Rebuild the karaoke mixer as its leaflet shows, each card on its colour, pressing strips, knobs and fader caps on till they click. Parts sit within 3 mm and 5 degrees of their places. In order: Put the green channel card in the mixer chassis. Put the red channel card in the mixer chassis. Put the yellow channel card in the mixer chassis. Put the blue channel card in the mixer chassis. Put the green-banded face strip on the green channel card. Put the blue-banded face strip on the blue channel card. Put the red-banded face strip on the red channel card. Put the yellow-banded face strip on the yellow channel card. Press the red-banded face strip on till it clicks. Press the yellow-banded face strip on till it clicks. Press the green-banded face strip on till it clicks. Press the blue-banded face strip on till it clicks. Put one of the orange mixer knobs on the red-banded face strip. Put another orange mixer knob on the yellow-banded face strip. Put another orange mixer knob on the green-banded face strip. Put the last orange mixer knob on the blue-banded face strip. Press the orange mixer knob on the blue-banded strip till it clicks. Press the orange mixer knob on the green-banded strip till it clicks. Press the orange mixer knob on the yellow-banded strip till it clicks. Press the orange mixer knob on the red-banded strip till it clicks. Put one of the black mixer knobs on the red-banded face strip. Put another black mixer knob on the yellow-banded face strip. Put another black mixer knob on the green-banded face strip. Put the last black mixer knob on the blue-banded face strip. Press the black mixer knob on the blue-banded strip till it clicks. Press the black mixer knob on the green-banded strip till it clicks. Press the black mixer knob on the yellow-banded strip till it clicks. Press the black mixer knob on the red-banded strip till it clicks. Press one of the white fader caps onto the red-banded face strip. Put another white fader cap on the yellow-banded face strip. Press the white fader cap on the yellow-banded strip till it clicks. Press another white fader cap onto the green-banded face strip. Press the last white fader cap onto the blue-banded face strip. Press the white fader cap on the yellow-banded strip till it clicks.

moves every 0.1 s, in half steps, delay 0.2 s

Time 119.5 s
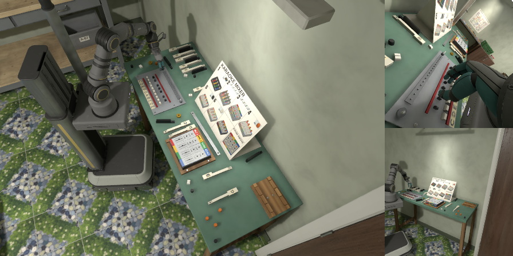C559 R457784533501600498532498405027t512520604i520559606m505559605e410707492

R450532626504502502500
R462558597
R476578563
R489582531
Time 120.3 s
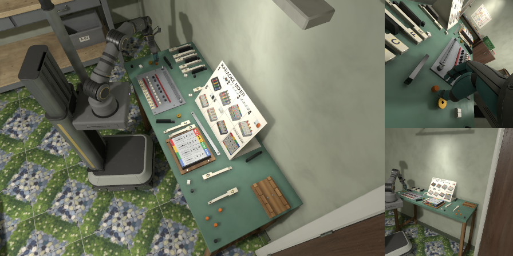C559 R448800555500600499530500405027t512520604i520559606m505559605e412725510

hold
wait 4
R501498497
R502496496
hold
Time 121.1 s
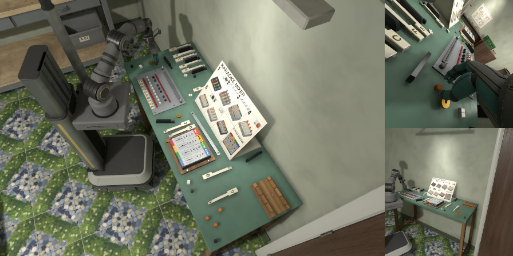C559 R448801554500600500531500405027t512520604i520559606m505559605e413725510

hold
hold
hold
R500514500502500499500
R501530502e510516505
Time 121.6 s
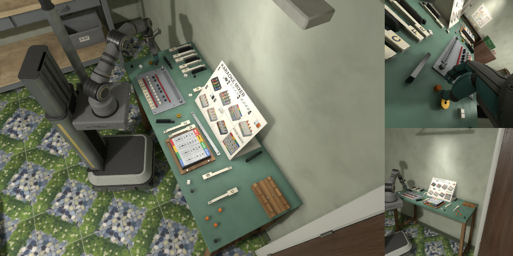C559 R449801554500600500531500405027t512520604i520559606m505559605e413725510

R501540502
R503538501
R500526500
hold
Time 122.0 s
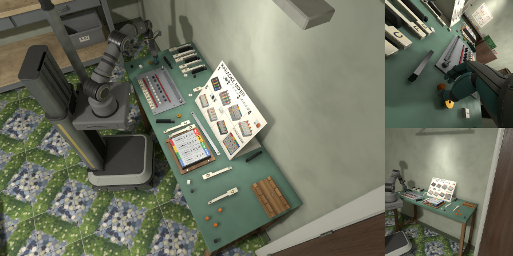C559 R449806555500600500531500405027t512520604i520559606m505559605e414727511

hold
R501502497
hold
hold
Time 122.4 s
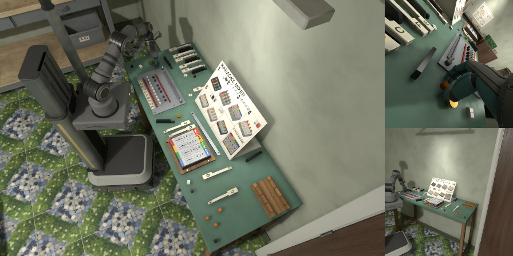C559 R449808555500600500531500405027t512520604i520559606m505559605e414728511

Rt500502500i500496500m500497500
Rt500504500i500494500m500495500
Ri500494500m500495500
Rt500504500i500494500m500495500
Rt500503500i500494500m500495500
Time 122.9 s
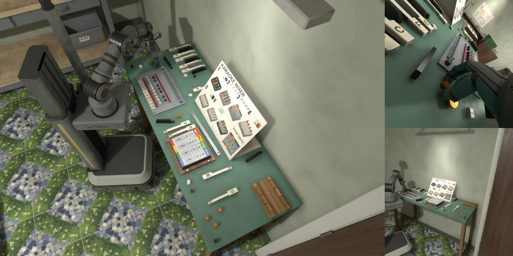C559 R449808555500600500531500405020t512523604i520554606m505555605e414728511

Rt500503500i500494500m500495500
Rt500503501i500494500m500495500
Rt500504501i500494500m500495500
Rt500501500i500497500m500499500
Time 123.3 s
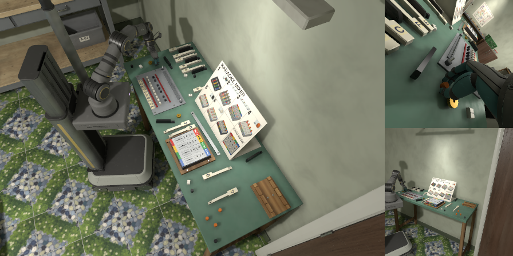C559 R449808555500600500531500405012t513525604i520549606m505550605e414728511

Rt501506498i499497498m500498498
Rt501511496i498495497m500496497
Rt502515495i498494497m500494497
R502494499
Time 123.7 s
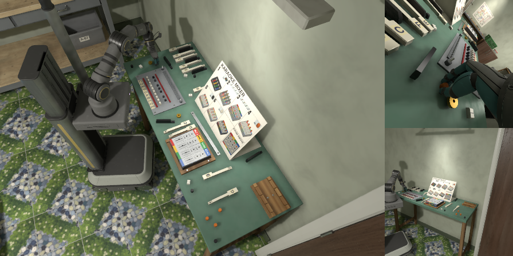C559 R449808555500600500531500405009t513526605i520546606m505548605e414728511

R502470499i498492498m499493498
R502442496i498492497
R504410488
R511392472
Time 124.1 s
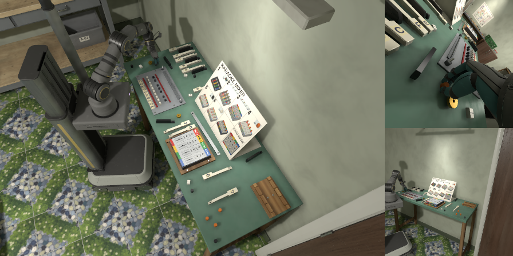C559 R449806555500600500531500405007t513528604i520547606m505548605e414727511

R525410439
R542440405500498500500
R552472377
R556488365498496501500
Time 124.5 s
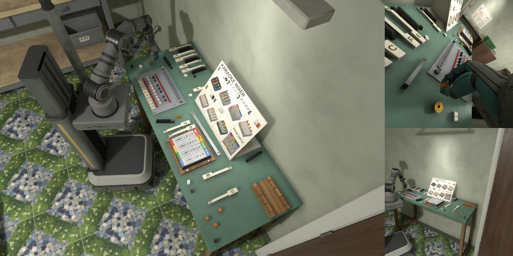C559 R452790547500600501531501405007t513527604i520546605m504548605e412717503

R559496361
R559498361498496501500
R559498361500496500500
R559498358500496500500
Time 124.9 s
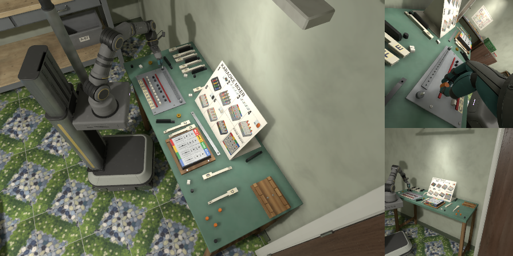C559 R460789529500600501533500405007t513527604i520546605m504548605e411707491

R559498358500496500500
R559500358
R559500361500496500500
R559500361
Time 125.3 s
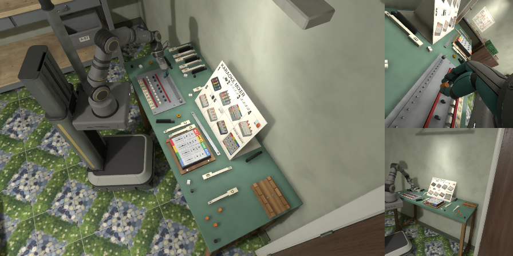C559 R469789507500600501535501406007t513527604i520546605m504548605e409702481

R558498359500496500500
R558498359
R558498359497496499500
R559498361499496498500
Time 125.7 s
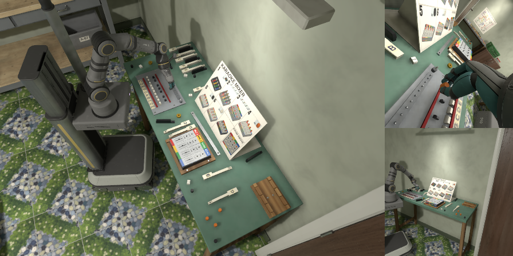C559 R479789483500600501537501407007t513527604i520546605m504548605e408700474

R560500360499496498500
R560500360500496500500
R560500360500496500500
R558498359499496498500t501513496m500494497
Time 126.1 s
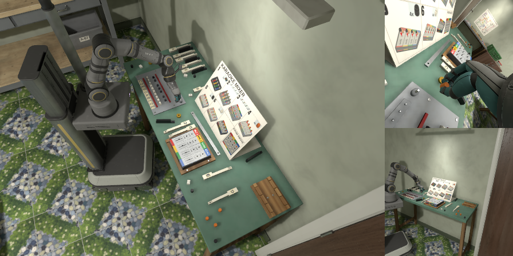C559 R488789461500600501538501408007t513527604i520546605m504548605e410700470

R558498359499496498500
R559498361499496498500
R557500362499496498500
R554502371499496498500e548526456
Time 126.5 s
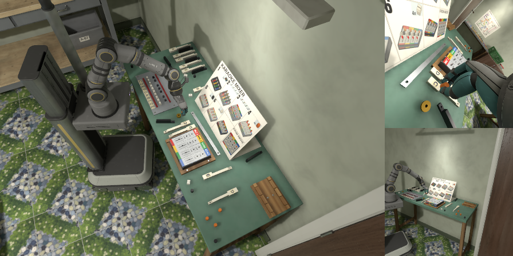C559 R497789439500600501540501409007t512527604i520546605m505548605e416702465

R542510398
R529518430
R517518463
hold
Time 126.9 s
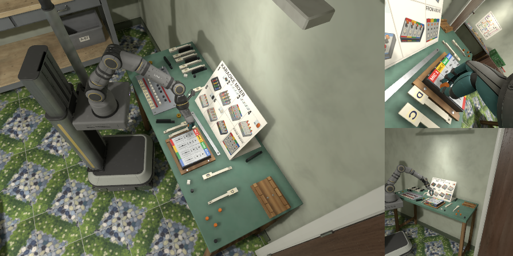C559 R504790421500600501542501409007t512527604i520546605m505548605e423706459

hold
hold
hold
hold
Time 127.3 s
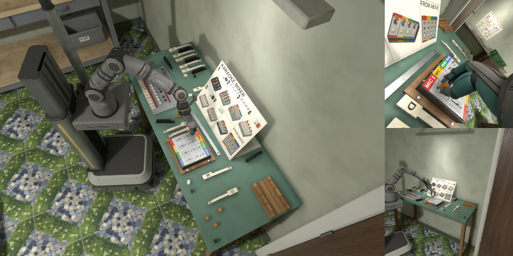C559 R505792419500600500542500409007t512527604i520546605m505548605e424707458

hold
R500500500
hold
R498500501
hold
R500500500
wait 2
R503504498500498500500
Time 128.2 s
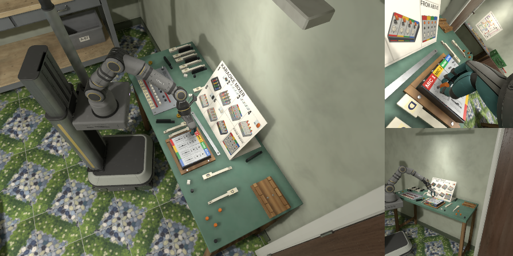C559 R504792419500600500542500409007t512527604i520546605m505548605e424707459

R507510496
R507516496
R505520497
R502516499
R500510500
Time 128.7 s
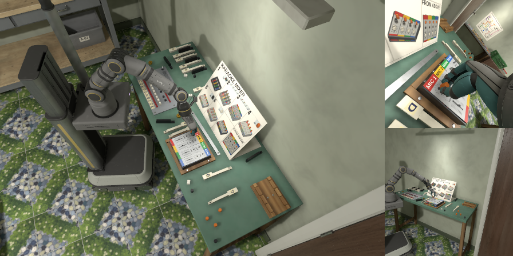C559 R505794419500600500543500410007t512527604i520546605m505548605e425708458

hold
hold
hold
Rt501510497i499495498m500495497
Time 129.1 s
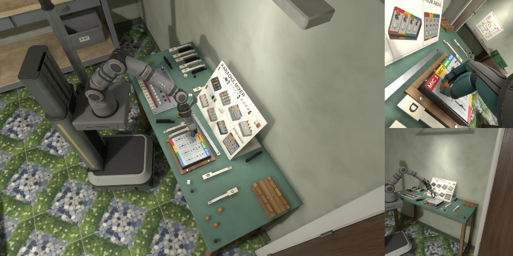C559 R505795419500600500543500410007t512527604i520546605m505548605e426709458

R502502499t500503499i500498499m500498499
Rt500499500i500501500m500501500
R502504499t500499500i500501500m500501500
Rt500499500i499502500m500502500
R500500500t500498500i500503500m500502500
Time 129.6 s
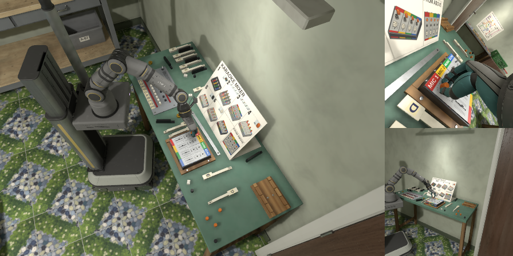C559 R505796419500600500543500410011t512525604i520548606m505549605e426709458

R500486500t500494500i500508500m500507500
R500472500t501491500i500512500m500511500
R499464498t501494500i500509500m501508500
R499466498t501498500
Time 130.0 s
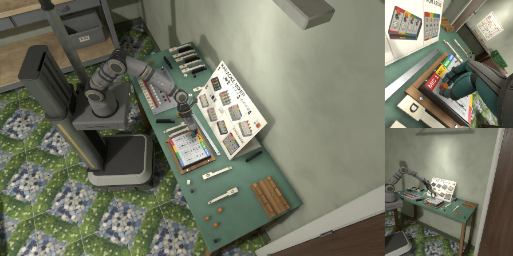C559 R505794419500600500543500410021t512521604i520554605m505555605e425708458

R500476500
R500486500
Rt500501500
hold
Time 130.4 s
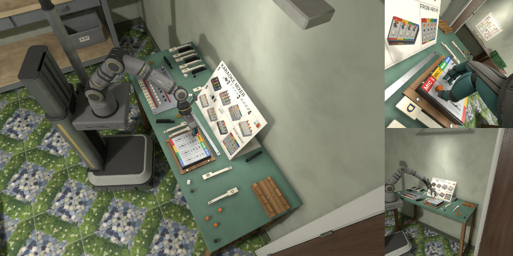C559 R505790419500600500543500410028t512519604i520559605m505559605e424707458

hold
hold
B501498500
B503490500
B506479500
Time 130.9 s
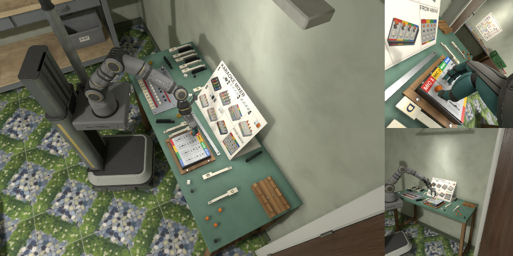C559 R506789419500600500543500410028t513519604i520559605m505559605e424707458

R501502494501500502500 B509468500
B512458500
B514450500
B516443500
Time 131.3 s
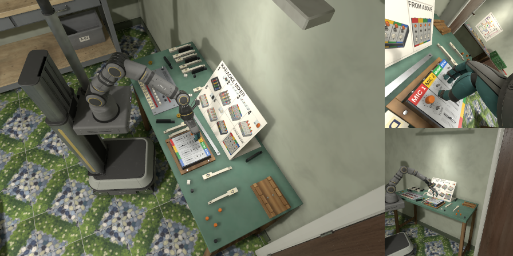C559 R510790404500600500543500410028t513519604i520559605m505559605e428707446

B518438500
B519435500
B518434500
B518436500
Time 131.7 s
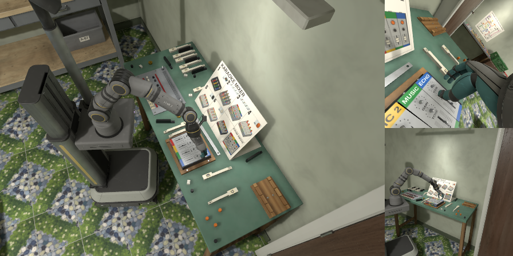C559 R519790378500600500543501410028t513519604i520559605m505559605e436707421

B517439500
B516444500
B514451500
R500498500 B512460500
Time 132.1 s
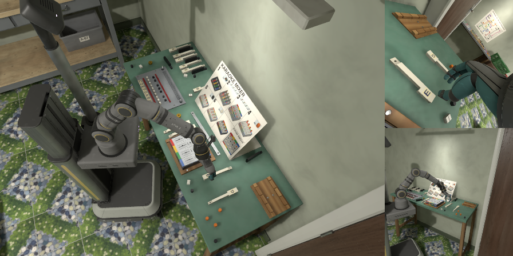C559 R527790353500600501543501410028t513519604i520559605m505559605e444707395

B509470500
B505481500
hold
hold
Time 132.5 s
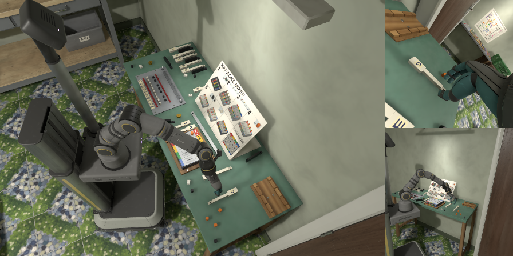C559 R531790341500600501543501410028t513519604i520559605m505559605e449707381

hold
hold
hold
R505496482500504500500
